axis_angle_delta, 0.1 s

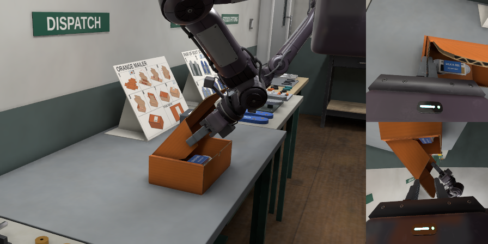R 383 -158 194, 21 95 -25, -98 19 -9, 35. L 402 106 143, 71 0 -70, 4 -100 4, 2. Base. Camera 21 1068 477, 38 -89 -27, -92 -40 4

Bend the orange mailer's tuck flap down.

right position: 0.4 1.1 2.6; rotation: 0.25 -0.87 0.42 23.6
left position: 0.0 0.0 -0.1; rotation: -0.40 0.90 -0.18 0.4; gripper: 0.0
base: 0.0 0.0 0.0
